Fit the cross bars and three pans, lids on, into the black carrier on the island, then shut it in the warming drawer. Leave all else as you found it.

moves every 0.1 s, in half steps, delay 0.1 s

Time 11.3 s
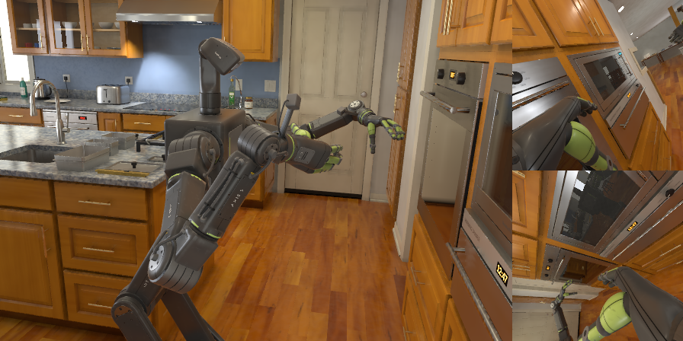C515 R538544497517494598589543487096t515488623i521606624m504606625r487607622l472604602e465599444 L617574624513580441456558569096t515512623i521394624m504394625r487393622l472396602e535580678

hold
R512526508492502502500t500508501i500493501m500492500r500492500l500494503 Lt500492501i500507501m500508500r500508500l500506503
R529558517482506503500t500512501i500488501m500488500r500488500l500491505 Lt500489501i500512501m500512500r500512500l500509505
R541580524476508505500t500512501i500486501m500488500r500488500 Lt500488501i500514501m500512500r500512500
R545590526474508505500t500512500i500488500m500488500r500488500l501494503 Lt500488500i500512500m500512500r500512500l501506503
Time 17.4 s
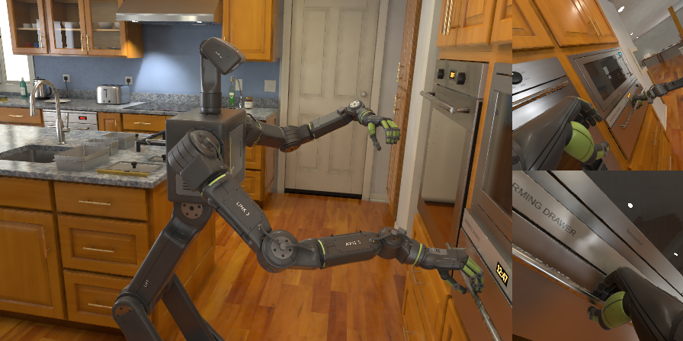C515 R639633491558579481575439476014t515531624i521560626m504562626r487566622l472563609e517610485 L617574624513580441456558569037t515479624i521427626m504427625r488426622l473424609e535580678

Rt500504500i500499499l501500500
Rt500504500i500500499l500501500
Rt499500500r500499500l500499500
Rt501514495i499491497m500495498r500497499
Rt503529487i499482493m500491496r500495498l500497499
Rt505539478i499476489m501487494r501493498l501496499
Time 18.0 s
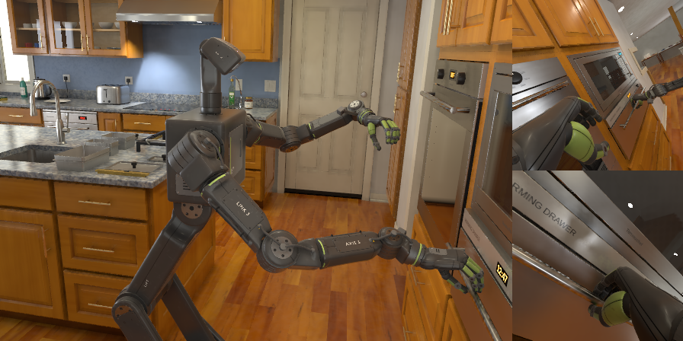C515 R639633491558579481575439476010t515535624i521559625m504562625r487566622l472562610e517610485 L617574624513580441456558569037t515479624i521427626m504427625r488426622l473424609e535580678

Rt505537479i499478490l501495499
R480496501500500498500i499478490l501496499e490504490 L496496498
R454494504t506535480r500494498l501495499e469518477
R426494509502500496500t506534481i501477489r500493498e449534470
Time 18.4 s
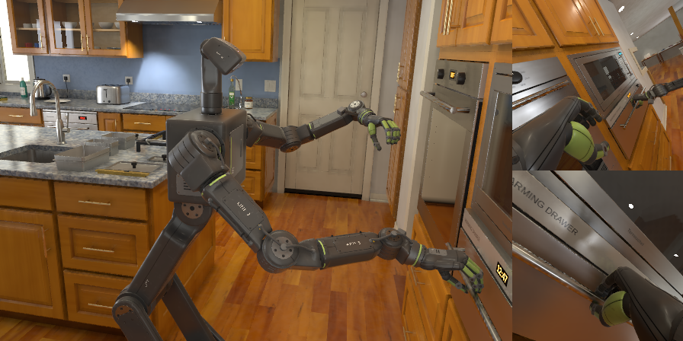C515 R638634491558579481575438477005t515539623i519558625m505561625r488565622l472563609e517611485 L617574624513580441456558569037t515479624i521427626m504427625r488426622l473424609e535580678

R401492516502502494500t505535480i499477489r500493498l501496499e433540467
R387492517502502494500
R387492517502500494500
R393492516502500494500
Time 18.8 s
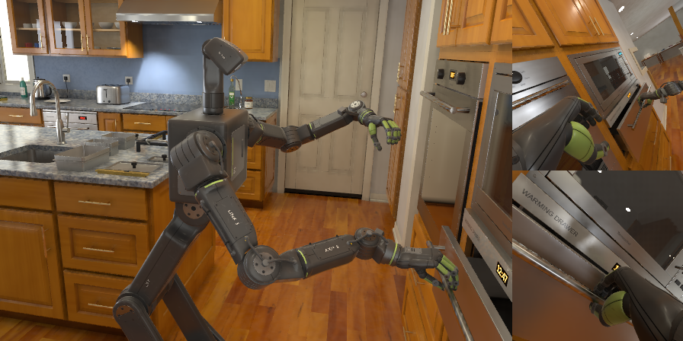C515 R622634494560577480574436478005t516539623i523558625m505561625r488565622l473563609e503618477 L617574624513580441456558569037t515479624i521427626m504427625r488426622l473424609e534580679

R397492514500502494500i497478490m499489495l499498500e427522475
R397492514500502494500
R393492514502500494500
R389492511502500494500
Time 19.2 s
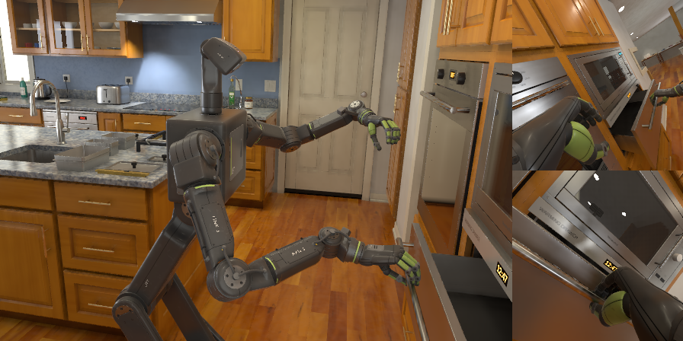C515 R601634499563575480572434479005t515540623i518558625m504561625r487565622l472564609e487623472 L617574624513580441456558569037t515479624i521427626m504427625r488426622l473424609e535580678

R389492511500502494500e425508483
R391492512500502494500e427502483
R392492510500502494500e422498487
R392492510500502494500e420496491
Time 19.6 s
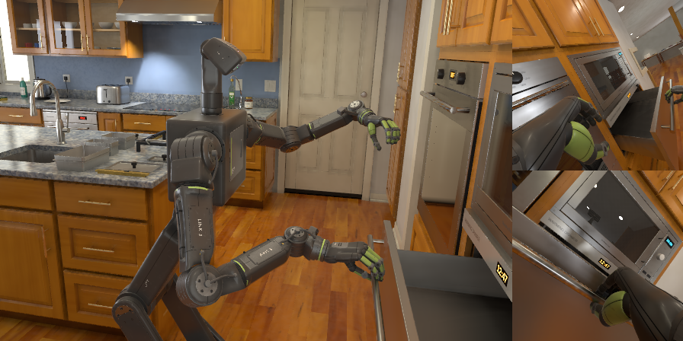C515 R580634503566573480570431480004t515540623i517559625m503561625r487565622l472564609e470625469 L617574624513580441456558569037t515479624i521427626m504427625r488426622l473424609e535580678

R392492510500502494500e420492491
R392492510500502494500e420486491
R392492510502502492500e422480491
R394492508502502492500i503476489l499496499e424476491
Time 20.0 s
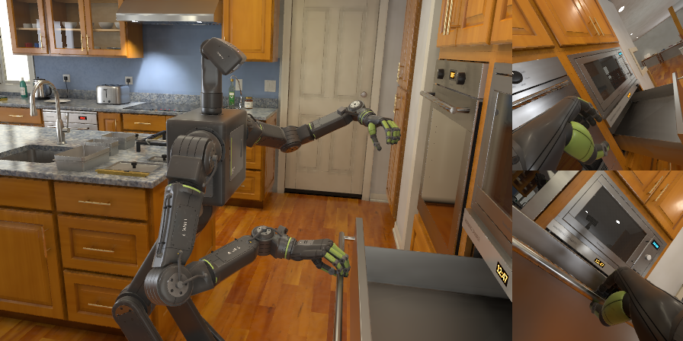C515 R559634507568571479568429481004t515540623i517559625m504560625r487565622l472564609e453623467 L617574624513580441456558569037t515479624i521427626m504427625r488426622l473424609e535580678

R398492508500502494500e430474493
R412490504e442476496
R432490503502502496500t503534480i500478490l498497500e458480496
R458490500e476486499
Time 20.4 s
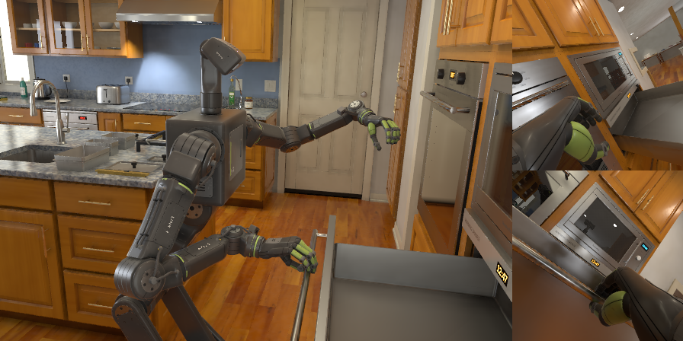C515 R539634510570569479566427482002t517540623i520557625m504559625r488563622l473563609e438618465 L617574624513580441456558569037t515479624i521427626m504427625r488426622l473424609e535580678

R480490495502502496500i499481491m501493496
hold
Rl499495499
hold
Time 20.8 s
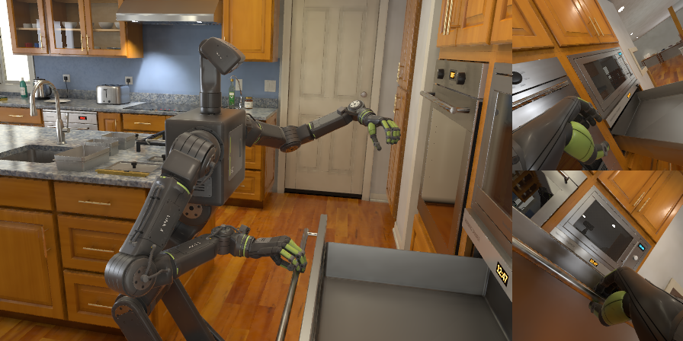C515 R534634511570568479565427482001t517540623i523555624m504558624r488563621l472563609e435616465 L617574624513580441456558569037t515479624i521427626m504427625r488426622l473424609e535580678

Rt500519492i498491497m500497499r500498499l500498500
Rt500501500i500500501m499500500r500501500l500501500
Rt500498500i500502500m500502500r500502500l500503500
Rt500497499i501503499m500504499r500504500l500503500
Rt499490499i500511499m501511499r500506500l499509500
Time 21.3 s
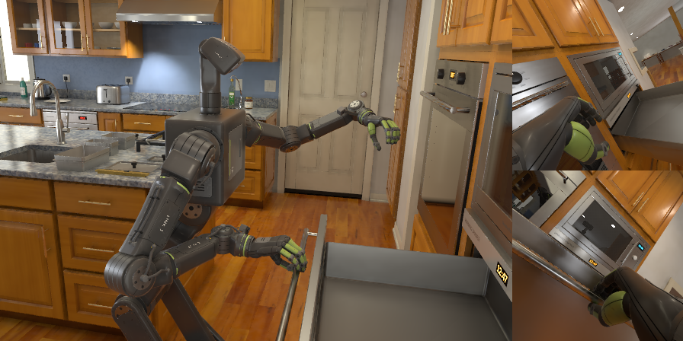C515 R534634511571568479565426481008t518536624i523558625m504560625r488564621l472565609e435616465 L617574624513580441456558569037t515479624i521427626m504427625r488426622l473424609e535580678

Rt498486500i499515500m500514500r500510500l500509500
Rt498485500i498513500m500511501r500505500
Rt498492501i498506500m500503501
Rt499498501i499500501m500499501
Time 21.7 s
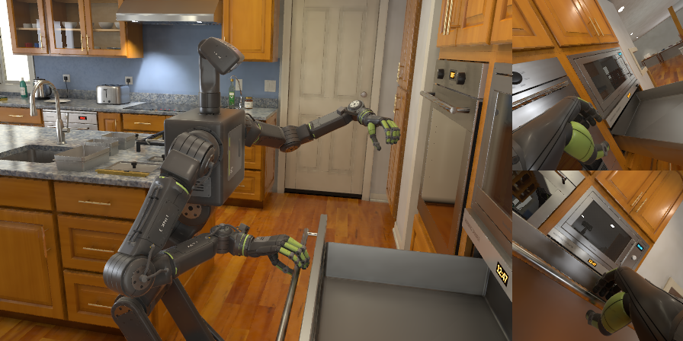C515 R534633510571567479565426481036t516522623i522572625m504573625r488572622l472574609e435616465 L617574624513580441456558569037t515479624i521427626m504427625r488426622l473424609e535580677

Rt500502501
hold
Rt500501500l500499500
hold
R498496498
hold
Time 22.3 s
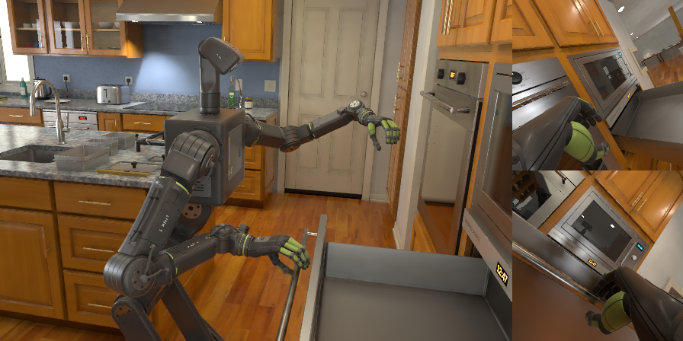C515 R534633510571567479565426481034t515522624i521571626m504572625r488572621l473574609e435616465 L617574624513580441456558569037t515479624i521427626m504427625r488426622l473424609e535580678

hold
R488490502498502494500
R470478507497502484500
R474458509493506476500
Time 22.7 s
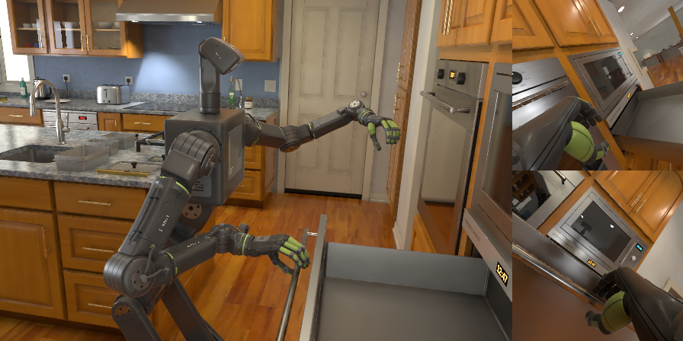C515 R533632510572566478563425481034t515522624i521571626m504572625r488572621l473574609e434616465 L617574624513580441456558569037t515479624i521427626m504427625r488426622l473424609e535580678

R502438504487516475500
R536424497483526479500
R564418491481532483500
R581422479484530491500e583568571
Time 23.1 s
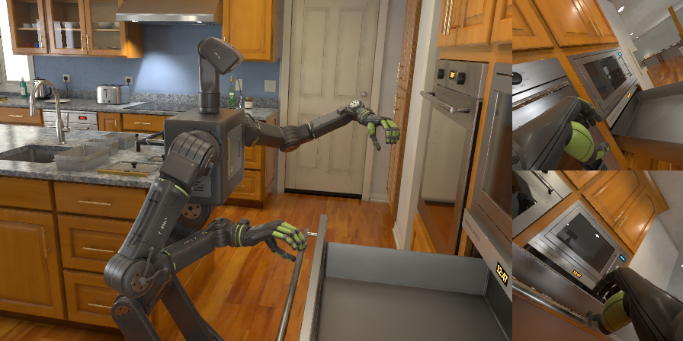C515 R534619511578551464548414482034t515522624i521571626m504572625r488572621l473574609e434622474 L617574624513580441456558569037t515479624i521427626m504427625r488426622l473424609e535580678

R590432464488522502500
R592450446496510512500
R589470430503496520500e585498471
R585486419509486528500e577476433
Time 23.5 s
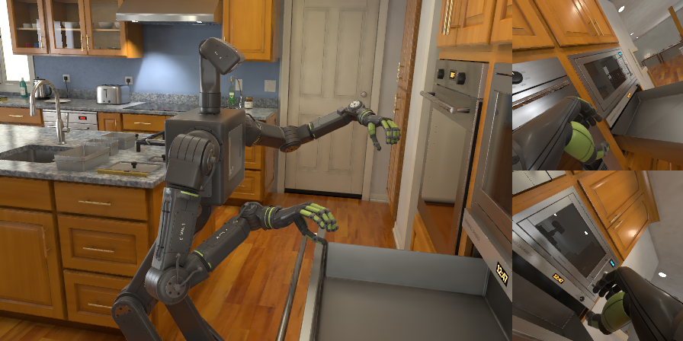C515 R553605503571547447545413482034t515522624i521571626m504572625r488572621l473574609e454633485 L617574624513580441456558569037t515479624i521427626m504427625r488426622l473424609e535580678

R582498415513482533500e568456415
R580504415515478535500e558440406
R578504415514476537500e552426404
R572498415517474535500e542414406
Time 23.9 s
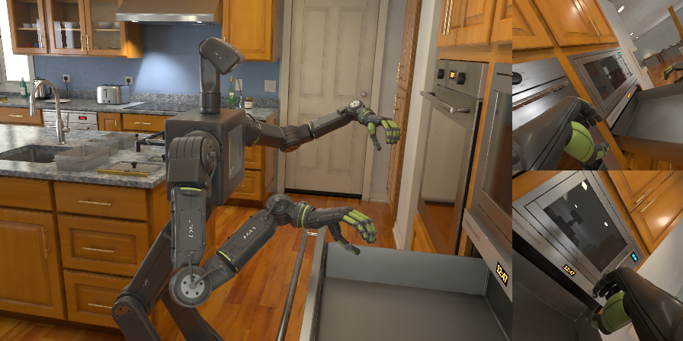C515 R571605486563567460566427483034t515522624i521571626m504572625r488572621l473574609e469625468 L617574624513580441456558569037t515479624i521427626m504427625r488426622l473424609e535580678

R560482414519468529500
R543466418519464523500
R523448429519462515500
R506438440520462507500
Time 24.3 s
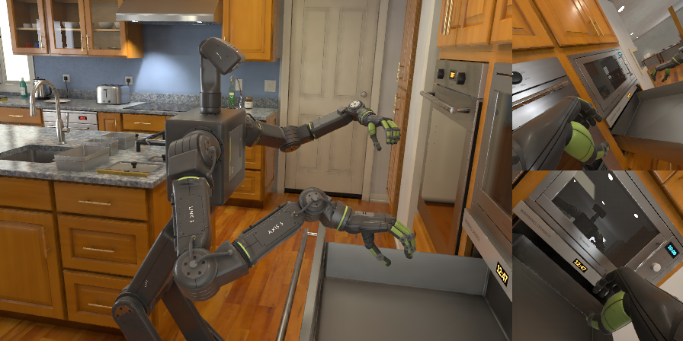C515 R585603470552583483584446493034t515522624i521571626m504572625r488572621l473574609e475605449 L617574624513580441456558569037t515479624i521427626m504427625r488426622l473424609e535580678

R492428448520462499500e472416455
R482422453520462495500e481454477
R478418459518462493500e500486494
R476420463518462493500e520500503
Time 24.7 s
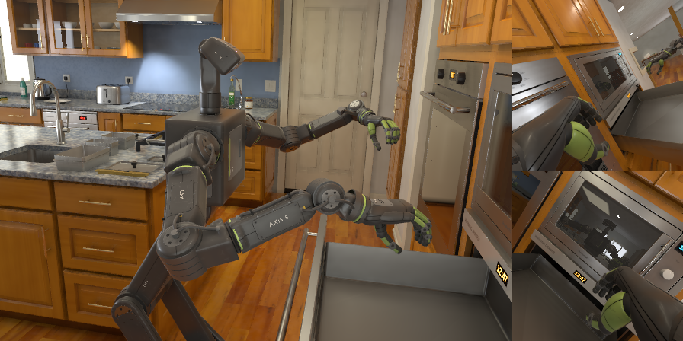C515 R585589460552585510584447510034t515522624i521571626m504572625r488572621l473574609e470588439 L617574624513580441456558569037t515479624i521427626m504427625r488426622l473424609e535580678

R479430471516466493500
R485448481512472495500
R490470490506484496500
R494486496502494498500
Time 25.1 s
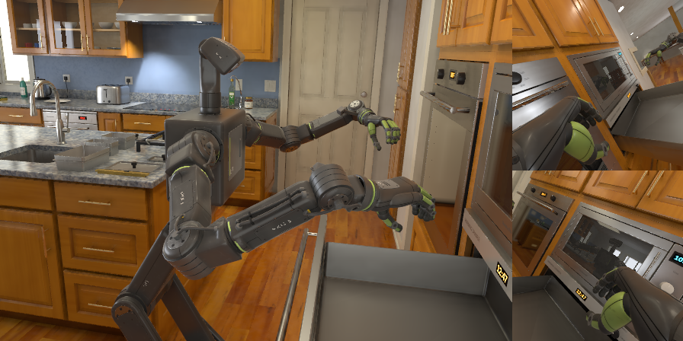C515 R581574454551580532577441524034t515522624i521571626m504572625r488572621l473574609e475588440 L617574624513580441456558569037t515479624i521427626m504427625r488426622l473424609e535580678

hold
R496498502
hold
B499501504
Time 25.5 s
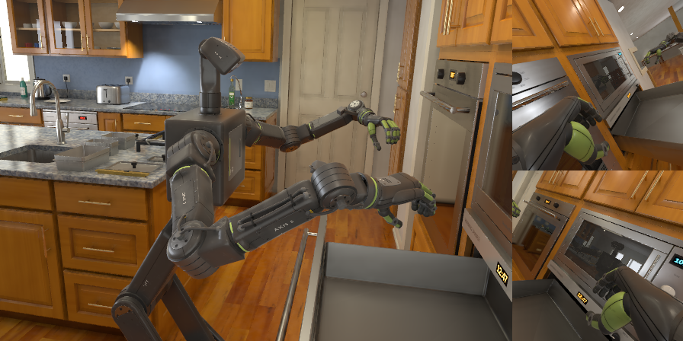C515 R580572453550579534576440526034t515522624i521571626m504572625r488572621l473574609e476588440 L617574624513580441456558569037t515479624i521427626m504427625r488426622l473424609e535580678

B496505514
B491510527
B486515540
B482518552
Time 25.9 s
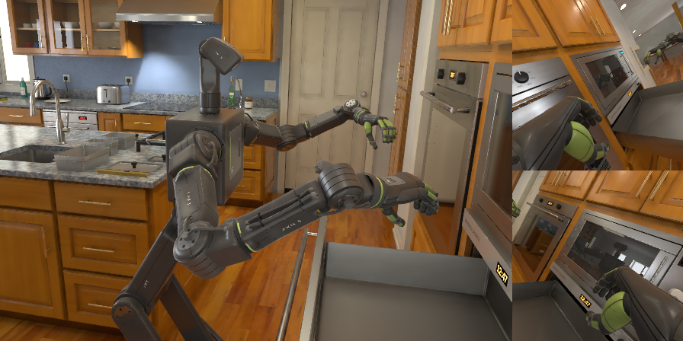C515 R584573459549579537575440529034t515522624i521571626m504572625r488572621l473574609e479588443 L614574631516580442453557567037t515479624i521427626m504427625r488426622l473424609e529580683

B478522562
B476524568
B474525572
B474525574
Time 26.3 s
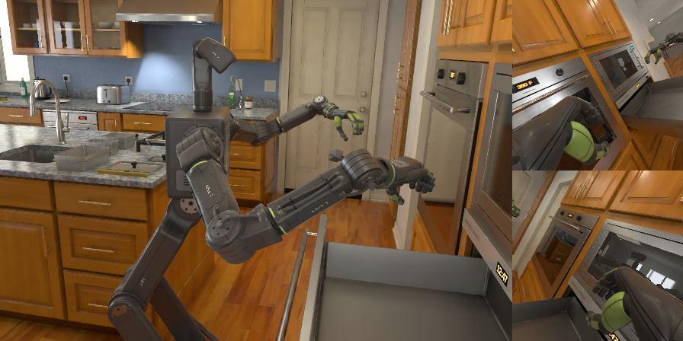C515 R593572494542579545569440542034t515522624i521571626m504572625r488572621l473574609e494588458 L592574669526580446442558557037t515479624i521427626m504427625r488426622l473424609e500580704

B474525574
B475524570
B478522564
B481519556
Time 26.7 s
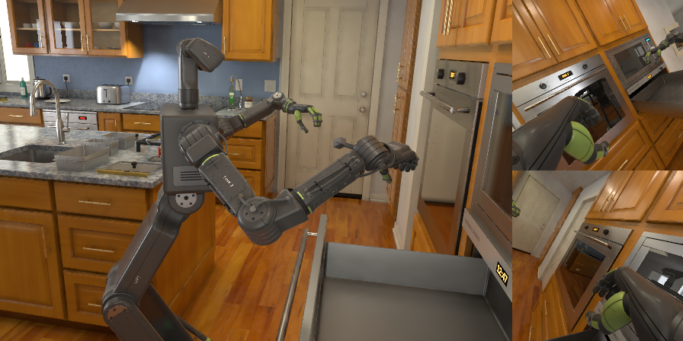C515 R597572538531579553558441556034t515522624i521571626m504572625r488572621l473574609e508588480 L557574707537580453431558543037t515479624i521427626m504427625r488426622l473424609e460580721

B484516545
B489512532
B494507519
B498502508
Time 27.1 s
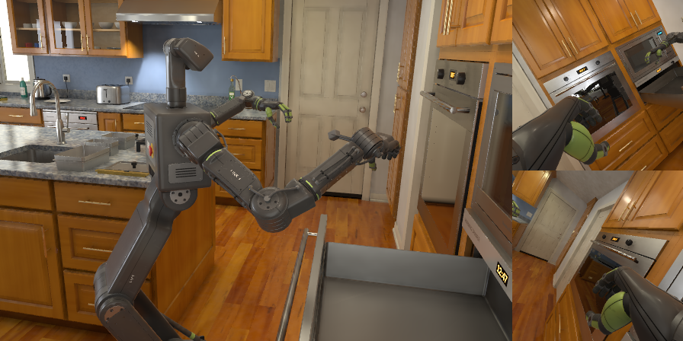C515 R594572565523579556549441564034t515522624i521571626m504572625r488572621l473574609e515588496 L530574727544580458426558533037t515479624i521427626m504427625r488426622l473424609e433580727

B501500505
B503500509
B504500517
B505500523
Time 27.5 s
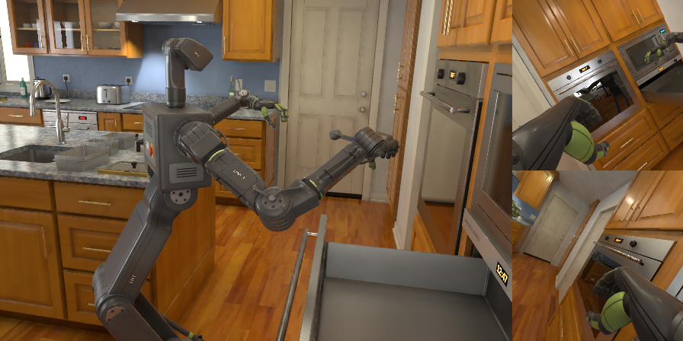C515 R595573569521579557548440565034t515522624i521571626m504572625r488572621l473574609e517588499 L528574730545580460425558531037t515479624i521427626m504427625r488426622l473424609e430580727

B506500529
B508500535
B509500541
B511499547
